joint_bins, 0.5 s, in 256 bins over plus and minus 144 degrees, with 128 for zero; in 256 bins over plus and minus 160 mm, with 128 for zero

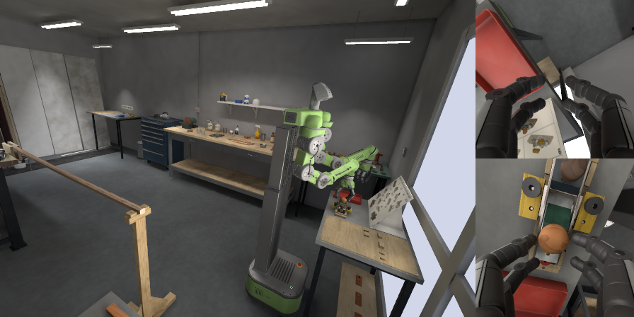R joints -55 -6 57 58 126 141 -15, 331 162 72, 0 0 -100, -96 -28 0, 45, tips 19 -31 146, 18 31 147, -18 30 146, -18 -30 146. L joints 38 1 58 58 108 162 -53, 441 476 135, 0 0 -100, 54 84 -1, 26, tips 18 21 146, 18 -21 147, -18 -21 147, -18 21 147. Torso joints 802. Base. Camera 278 -1432 766, -44 84 -32, 87 49 8

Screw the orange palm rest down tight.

128 120 139 122 131 124 76 92 128 128 128 128 128 128 128 128 128 128 128 128 128 128 128 128 128 128 128 52 128 128 128 128 128 128 128 128 128 128 128 128 128 128 128 128
